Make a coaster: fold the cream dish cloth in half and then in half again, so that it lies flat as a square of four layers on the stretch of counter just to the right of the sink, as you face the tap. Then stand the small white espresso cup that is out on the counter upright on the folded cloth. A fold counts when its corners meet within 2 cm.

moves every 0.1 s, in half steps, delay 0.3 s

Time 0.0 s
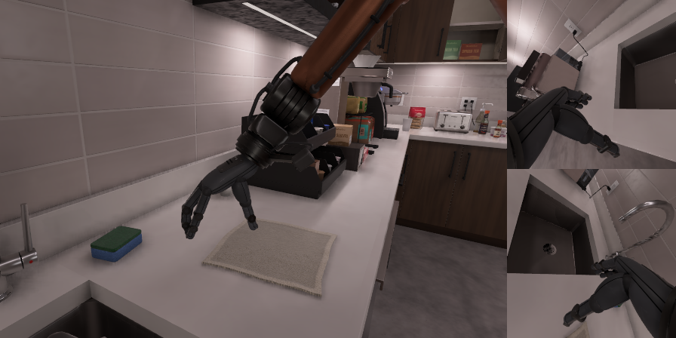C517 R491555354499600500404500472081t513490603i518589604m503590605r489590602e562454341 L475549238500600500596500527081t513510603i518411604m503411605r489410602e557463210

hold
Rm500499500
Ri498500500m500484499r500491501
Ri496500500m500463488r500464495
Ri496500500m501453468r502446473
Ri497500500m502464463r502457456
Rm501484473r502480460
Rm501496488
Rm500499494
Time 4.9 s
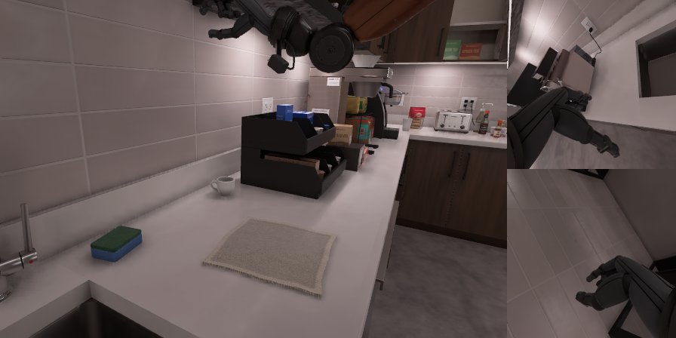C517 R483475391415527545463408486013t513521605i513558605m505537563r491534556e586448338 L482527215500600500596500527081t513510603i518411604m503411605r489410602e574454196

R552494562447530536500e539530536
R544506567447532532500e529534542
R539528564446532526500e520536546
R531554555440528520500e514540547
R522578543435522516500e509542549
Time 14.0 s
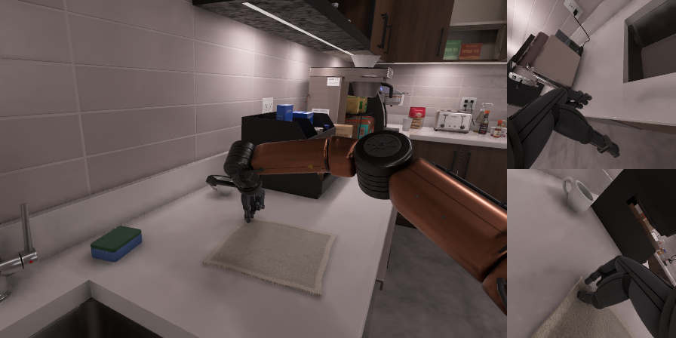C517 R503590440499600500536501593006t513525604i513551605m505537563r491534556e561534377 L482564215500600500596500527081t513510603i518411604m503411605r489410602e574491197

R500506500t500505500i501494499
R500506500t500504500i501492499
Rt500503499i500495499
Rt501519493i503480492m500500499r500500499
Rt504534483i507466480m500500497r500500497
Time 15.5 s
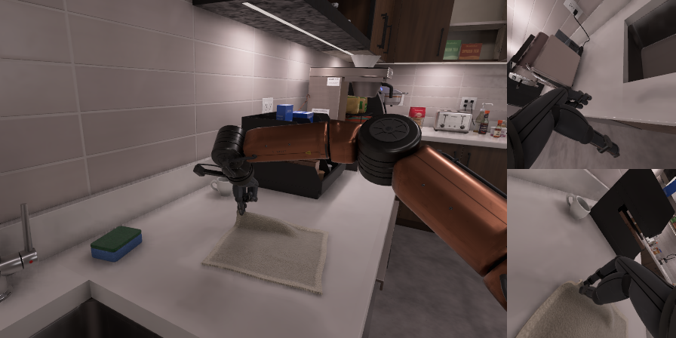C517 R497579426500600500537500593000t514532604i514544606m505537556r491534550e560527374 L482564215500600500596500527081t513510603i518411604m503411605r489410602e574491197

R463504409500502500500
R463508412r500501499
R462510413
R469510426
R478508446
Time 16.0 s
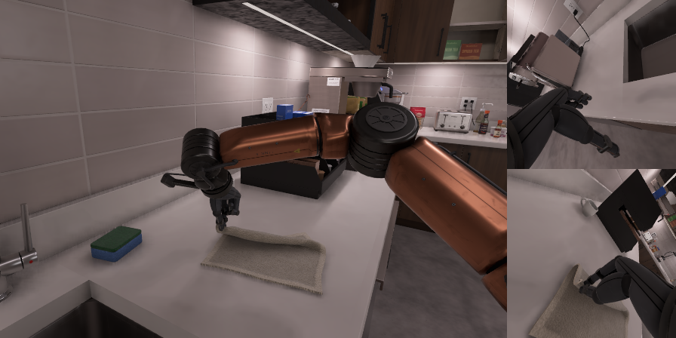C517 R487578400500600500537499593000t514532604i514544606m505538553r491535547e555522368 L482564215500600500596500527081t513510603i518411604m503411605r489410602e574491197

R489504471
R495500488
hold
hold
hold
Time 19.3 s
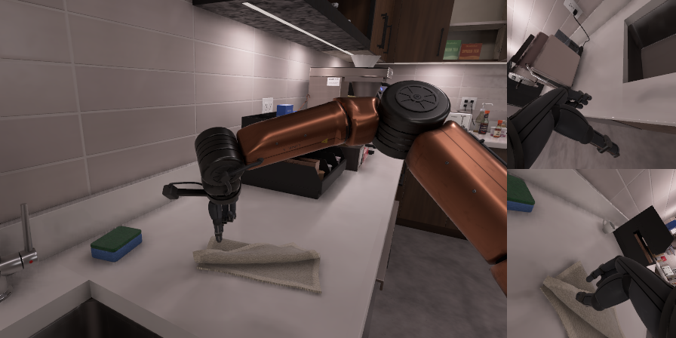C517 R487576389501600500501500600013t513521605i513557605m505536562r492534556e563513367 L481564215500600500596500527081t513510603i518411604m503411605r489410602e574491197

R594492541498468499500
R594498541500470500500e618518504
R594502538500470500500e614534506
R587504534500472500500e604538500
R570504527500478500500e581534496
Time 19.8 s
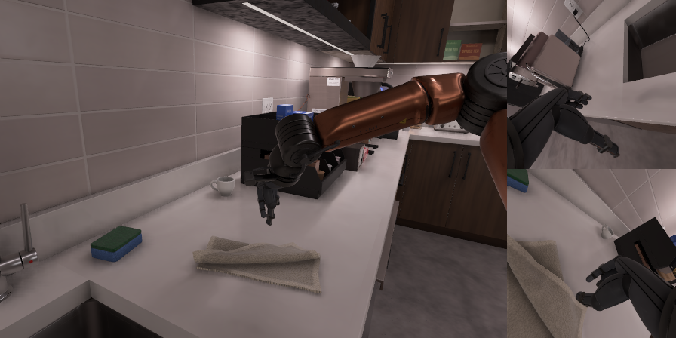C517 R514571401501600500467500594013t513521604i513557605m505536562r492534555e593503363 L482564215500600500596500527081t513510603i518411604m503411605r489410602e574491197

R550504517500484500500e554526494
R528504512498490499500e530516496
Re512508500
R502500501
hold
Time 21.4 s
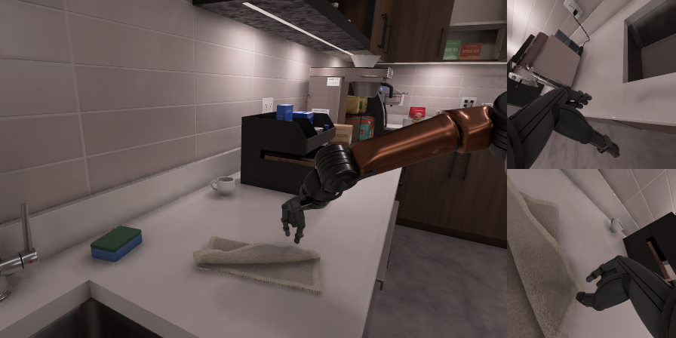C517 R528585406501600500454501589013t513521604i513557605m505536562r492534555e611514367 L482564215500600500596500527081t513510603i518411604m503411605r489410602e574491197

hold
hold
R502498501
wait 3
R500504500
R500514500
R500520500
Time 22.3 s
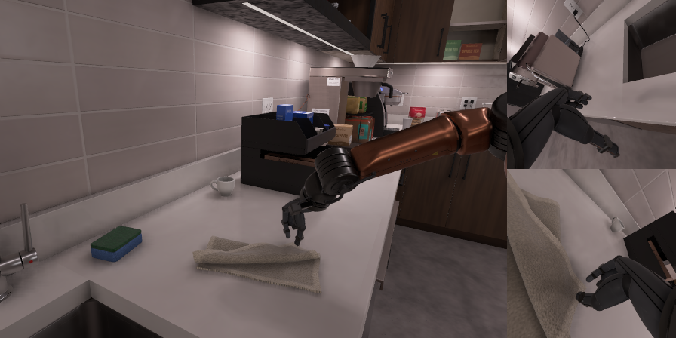C517 R528586406501600500454501589013t513521604i513557605m505536562r492534555e611514368 L482564215500600500596500527081t513510603i518411604m503411605r489410602e574490197

R500518500
R500514500
R500510500
hold
R502506501
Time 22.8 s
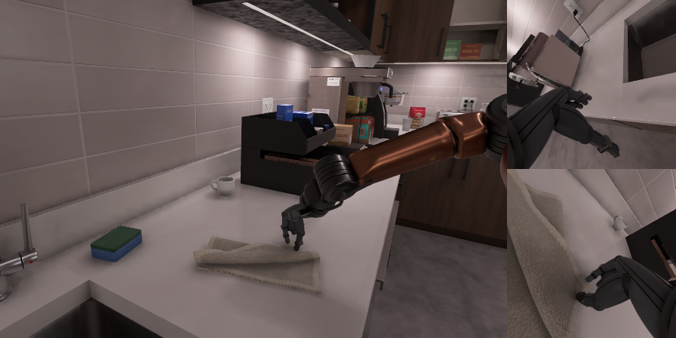C517 R528590406501600500454500589013t513521604i513557605m505536562r492534555e611515369 L482564215500600500596500527081t513510603i518411604m503411605r489410602e574490197

R502504501
Ri500501500
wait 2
Rt500504500i500495500
R503504499
Ri500495500
R501504498t500504500i500495500
R502504497t500504500i500495500
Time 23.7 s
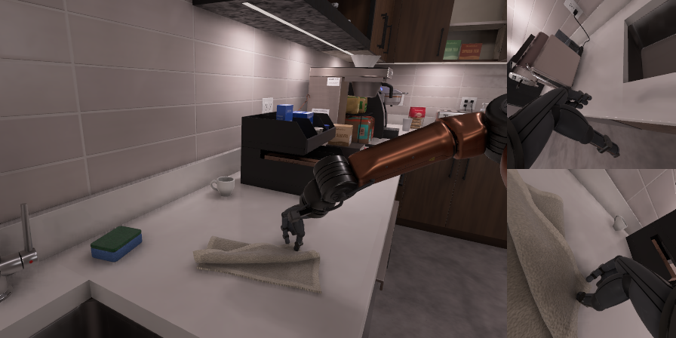C517 R528590406501600500453501589011t512522604i513556605m505536562r492534555e610515369 L482564215500600500596500527081t513510603i518411604m503411605r489410602e574490197

Rt501499500i501494500
R503504499i501494500
R503504499i501494500
R502502497i500494499
R503504495i501494499
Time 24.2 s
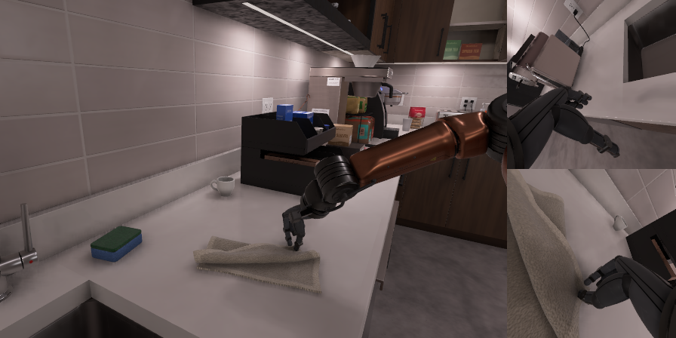C517 R528590405501600500453501589004t512525604i513548606m505536562r492534555e611515369 L482564215500600500596500527081t513510603i518411604m503411605r489410602e574490197

Rt500499500i500497499
Rt501515496i503484493m500500499r500500499
Rt504531487i507470481m500500497r500500497
Rt506541477i510463469
Rm500500497
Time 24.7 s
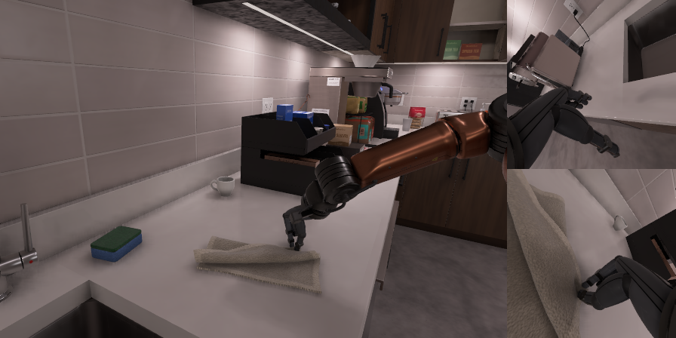C517 R528590405501600500453500589001t513525604i514541605m505536562r492534555e611515368 L482564215500600500596500527081t513510603i518411604m503411605r489410602e574490197

R501490498500506500500t506539476i510463468m500500497r500500498
R503468495502514501500t506539476r500500498
R506448482502522501500i510462467m500500497r500500498
R507436465500530500500r500500498e491456467
R511442446500536500500i510461467m500500497r500500498e490456466
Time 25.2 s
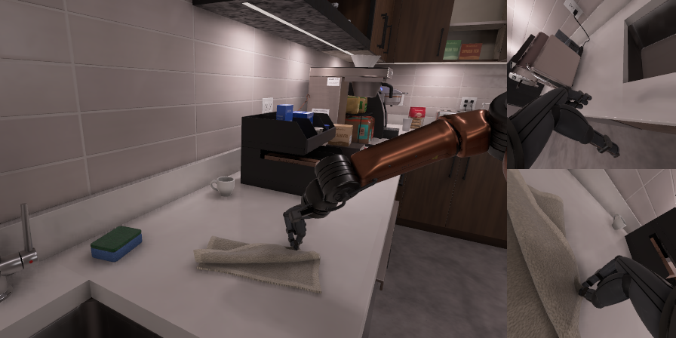C517 R528589404500600500456501590000t513529603i514540605m505536558r492534552e611514368 L482564215500600500596500527081t513510603i518411604m503411605r489410602e574490197

R514460432500536500500r500501498e489460468
R514480427501534498500m500501498r500501498e479464472
R512498435500536496500e463468476 L500500500
R510510443500536493500m500501499r500501499e449470480
R511518446500536493500r500501499e442470480
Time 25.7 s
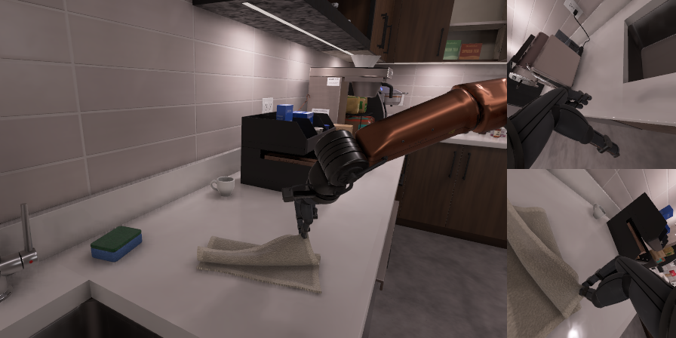C517 R531575391500600500485500599000t512530603i514541605m505536554r492534549e609503360 L482564215500600500596500527081t513510603i518411604m503411605r489410602e574490197

R510520450500534493500e441470478
R510516459500528493500r500501499e448476479
R504510472500518496500
R502504489
hold
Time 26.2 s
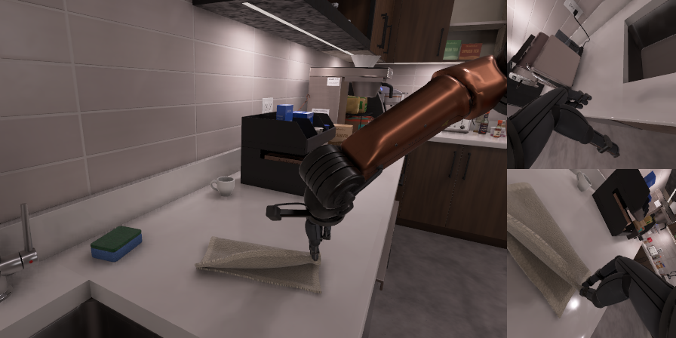C517 R534579376506600500518499598000t511530603i515541605m505538553r492536547e596495353 L481564215500600500596500527081t513510603i518411604m503411605r489410602e574491197

hold
R497504489500504507500
R493512480502508513500
R494520483503506511500i510461467
R496528491
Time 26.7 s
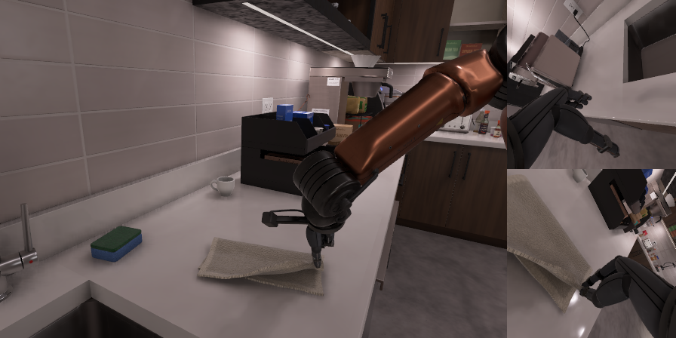C517 R534580373506600499524499597000t511530603i515541605m505538553r492536547e591492351 L481564215500600500596500527081t513510603i518411604m503411605r489410602e574491197

R499528497
R500520500
R502510501
hold
R500500500
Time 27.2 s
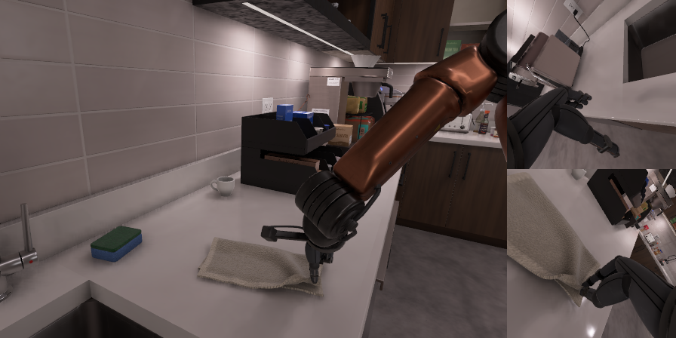C517 R533586370500600501527499596000t511530603i515541605m505538553r492536547e585490348 L481564215500600500596500527081t513510603i518411604m503411605r489410602e574490197

hold
Rt507537478i510462468
Rt505529486i506471480m500500502r500499502
Rt503510496i502494495m500499506r500498505
Rt501495501i498513500m500500507r500499506
Rt501492501i497515500m500500505r500499507
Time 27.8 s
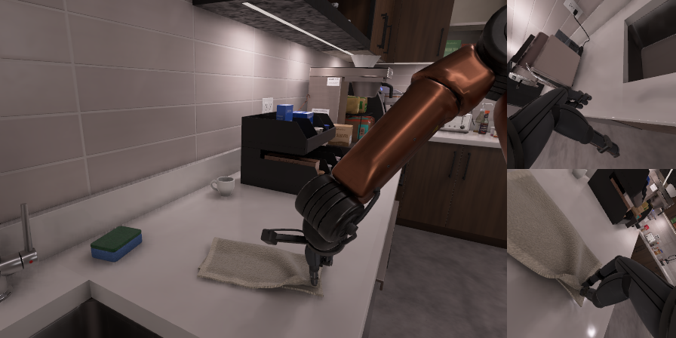C517 R533587370500600501527499596000t511530603i514541605m505538553r492536547e584490347 L481564215500600500596500527081t513510603i518411604m503411605r489410602e574490197

Rt502489502i497514500m500500505
Rt501494501i498507500
Rt501498500i500501500m500500501
R500496500t500501500m500500501
R500482496500502500500t500509498i501496499m500500499
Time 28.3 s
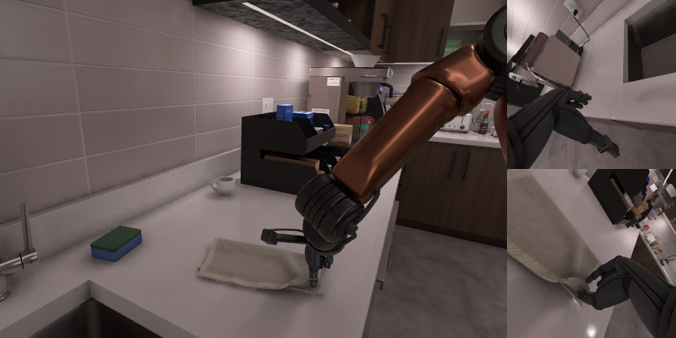C517 R533587370500600501527499596011t513523604i513556605m505537562r492534555e584490347 L481564215500600500596500527081t513510603i518411604m503411605r489410602e574490197

R498468492t501517496i502488497m500500497r500500498
R494456494t502524492i503480493
R489448498m500500497r500500497
R482444511500502500500t499486503i498510503m500500502r500500501e521510512
R474444524m500500502e508506507
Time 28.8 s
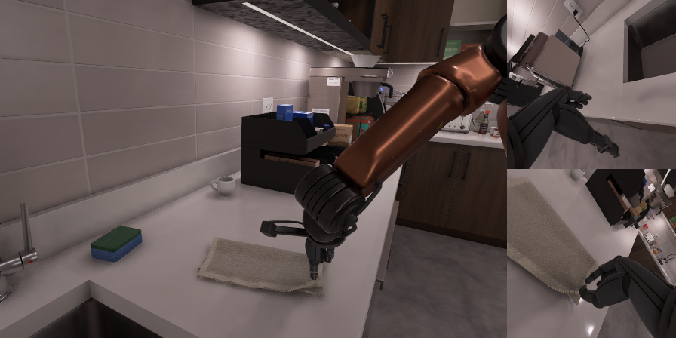C517 R533584369500600501528499596002t513530603i514552604m505537561r492534555e587491349 L481564215500600500596500527081t513510603i518411604m503411605r489410602e574491197

R471448530500502500500e496500500
R471452530m500500501e489496496
R477462524500502500500e489496496
R486476517m500500501
R493488508
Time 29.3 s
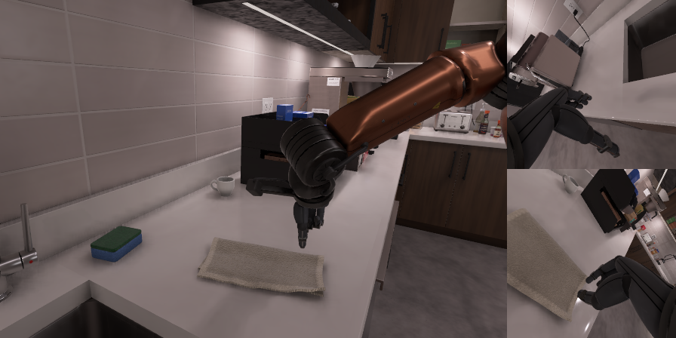C517 R527569373500600500529500596008t513525604i513554605m506537561r492534555e591492351 L481564215500600500596500527081t513510603i518411604m503411605r489410602e574491197

hold
hold
hold
hold
hold
R500500500
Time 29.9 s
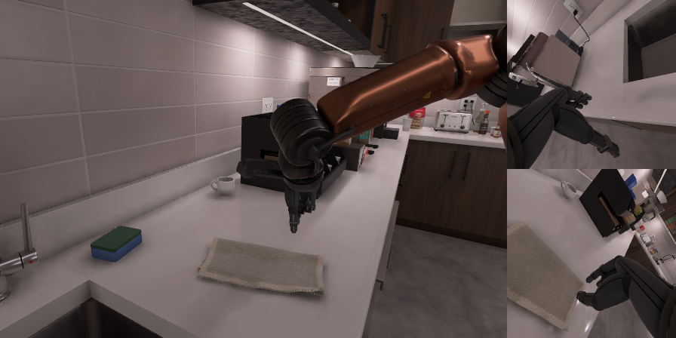C517 R524563377500600500530500595011t513523604i512556605m506537562r492534555e590492350 L481564215500600500596500527081t513510603i518411604m503411605r489410602e574490197

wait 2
R487506499502514501500t500498500i500502500
R475512499502528501500
R467512497503532502500
R468510500505534503500
R469508501505536503500e383482379
R465510501505538503500e393508410
R465516501503536502500
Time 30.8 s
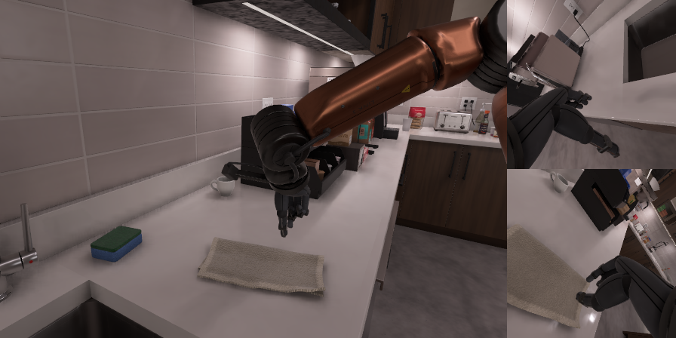C517 R519565377499600502545499589014t513521604i513557605m506537562r492534555e577486340 L481564215500600500596500527081t513510603i518411604m503411605r489410602e574490197

R465516501503536502500
R464514498505536503500
R464514498505536503500e439536497
R465514501505536503500e452536516
R467514502503538502500e456538523
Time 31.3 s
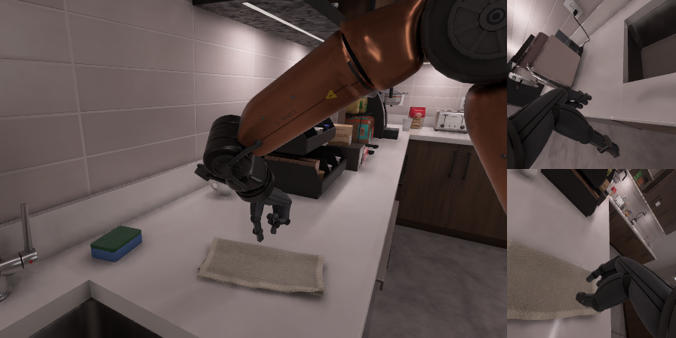C517 R511568377499600506571497571014t513521604i513557605m506537562r492534555e549488317 L481564215500600500596500527081t513510603i518411604m503411605r489410602e574491197

R466514499503538502500e460540525
R464514498504536505500e463542527
R463514500504536505500e467544529
R465512501505536503500e468546532
R465512501503536502500e469548533
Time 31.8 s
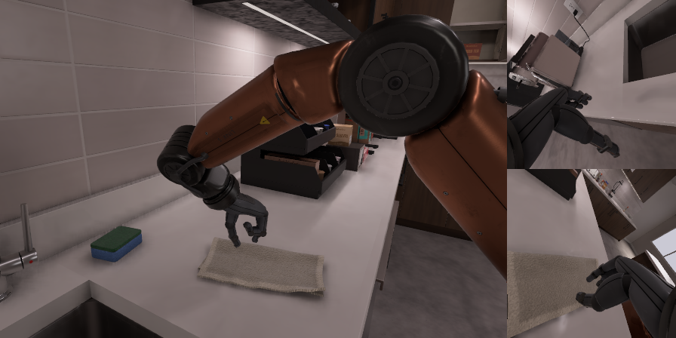C517 R501573377500599511591496541014t513521604i513557605m506537562r492534555e534499321 L481564215500600500596500527081t513510603i518411604m503411605r489410602e574490197

R465514501503536502500e471552534
R465514501505536503500e473556535
R466516499505536503500e476562537
R470522499503530502500e480560535
R477530500503524502500e484554528
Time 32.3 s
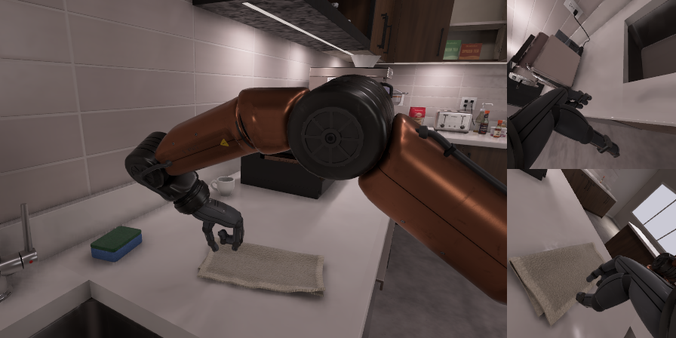C517 R491576377501599515600498508014t513521604i513557605m506537562r492534555e525512329 L481564215500600500596500527081t513510603i518411604m503411605r489410602e574490197

R487534502501514503500e492536521
R497534501e498518515
R500520500e500506507
Re501502503
hold
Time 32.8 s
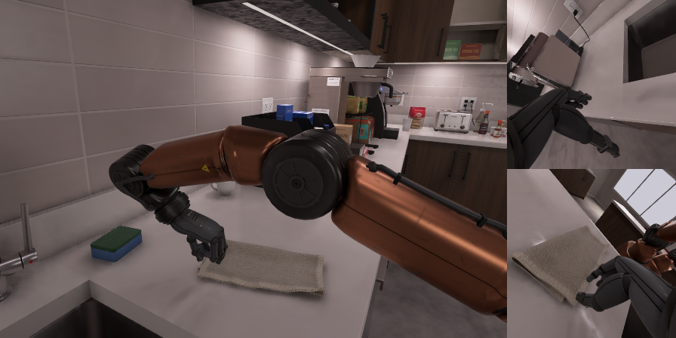C517 R483584377504598517598500479014t513521604i513557605m506537562r492534555e520527338 L481564215500600500596500527081t513510603i518411604m503411605r489410602e574490197

hold
hold
hold
R501504498
R501514498
R501518498
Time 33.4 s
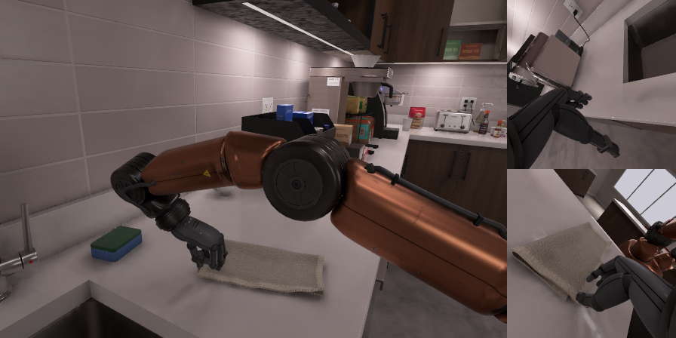C517 R483587377504598517598500479014t513521604i513557605m506537562r492534555e521528339 L481564215500600500596500527081t513510603i518411604m503411605r489410602e574491197

R503518499
R503514499
R500510500
R500508500
R500506500t500507499i501494499m500500499
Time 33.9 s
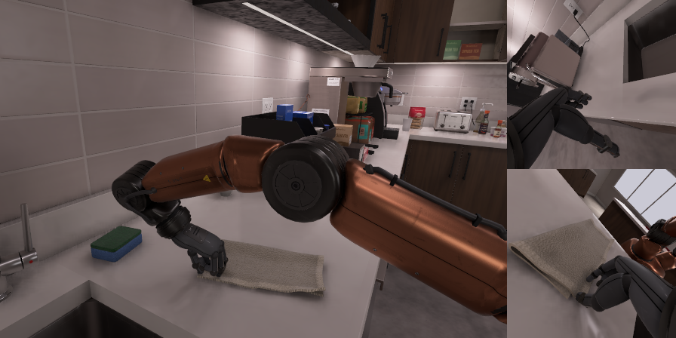C517 R483590377504598517598500479014t513520604i513557605m506537562r492534555e521528339 L481564215500600500596500527081t513510603i518411604m503411605r489410602e574491197

Rt501514497i502487497m500500497r500500498
R500504500t501519494i502482494
Rt500512497i501490497m500500497r500500498
Rt499503500i500498500m500500497r500500498
Rt499500501i500500501r500500498
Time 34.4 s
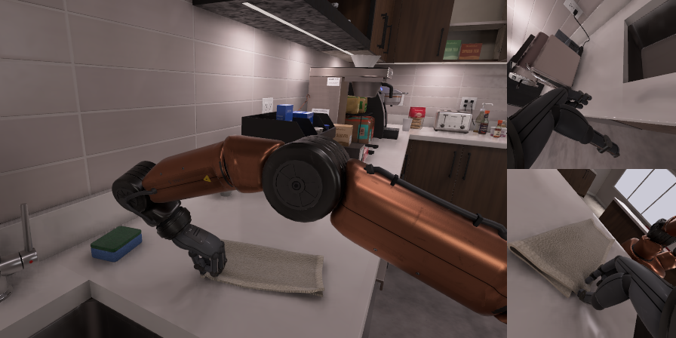C517 R483590377503598517598500479006t513526603i514552604m506537561r492534555e521528339 L482564215500600500596500527081t513510603i518411604m503411605r489410602e574491197

R502502501t500509497i501491497m500500497r500500498
R503504499t502523489i504478488r500500498
R504504500t504533479i507469478m500500498r500500498
R504502500t504533479i507469478m500500498r500500498
R504502500t504533479m500500498r500501498
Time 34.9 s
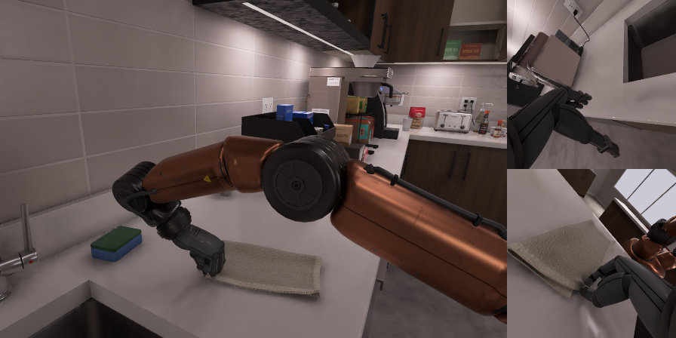C517 R483591377503598517598500479000t514531602i514547603m506537557r492534551e521528339 L481564215500600500596500527081t513510603i518411604m503411605r489410602e574491197

R505502499i507468478
R505502499t504533479i507467477m500501499r500501498
hold
R504504500t505534478i508467476r500501499
R505504499m500500499
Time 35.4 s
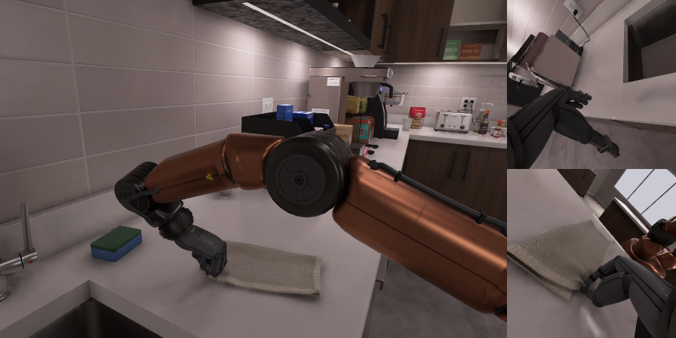C517 R484591376503598517598500479000t514533602i514546603m506537554r492535548e521527339 L481564215500600500596500527081t513510603i518411604m503411605r489410602e574491197

R505502499
hold
hold
R501496503
R499488506
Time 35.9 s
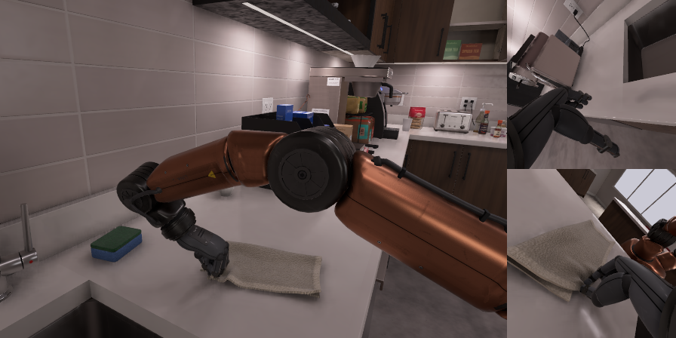C517 R485591376503598517598500479000t514533602i514546604m506538552r492536547e522525339 L482564215500600500596500527081t513510603i518411604m503411605r489410602e574491197

R499484506t505535478e506500510
R500486504i508466476
hold
Rt505535477i508465475
hold
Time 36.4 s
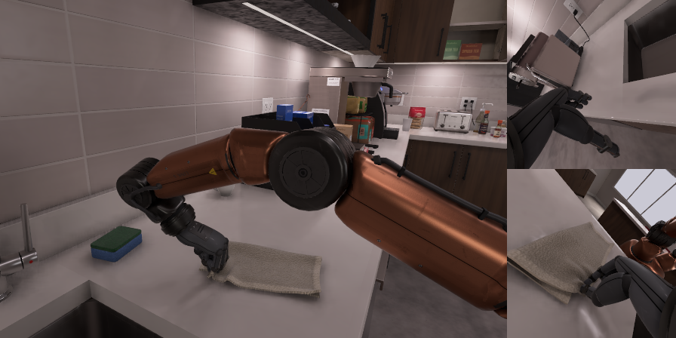C517 R485588377504598517598500479000t514534602i514546604m506538552r492536547e522525340 L481564215500600500596500527081t513510603i518411604m503411605r489410602e574491197

R500498500
hold
R503500511
R505500519
R505498524e504512516
R504498521e505512519
hold
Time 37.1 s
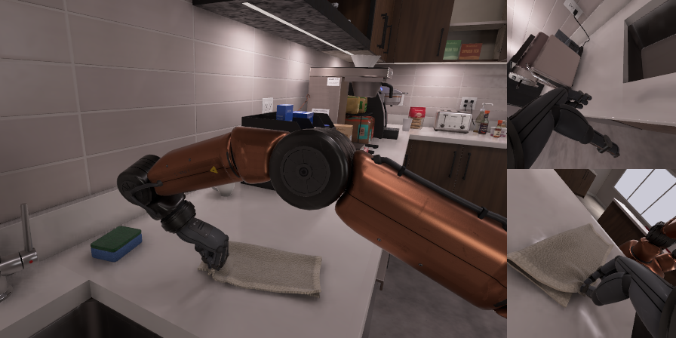C517 R485588377503598517598500479000t514534603i514547604m506538552r492536547e523526341 L481564215500600500596500527081t513510603i518411604m503411605r489410602e574491197

R501500503
hold
hold
hold
hold
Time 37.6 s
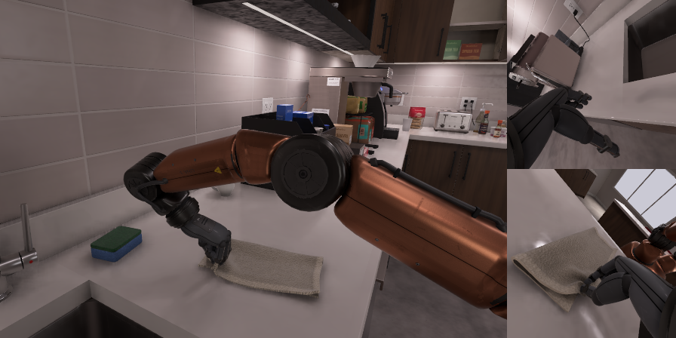C517 R486588382504598517598500479000t514534603i514547604m506538552r492536547e523528343 L481564215500600500596500527081t513510603i518411604m503411605r489410602e574491197

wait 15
R507486504
R512472507
R514464508
R514462508
R515468506
R511474504
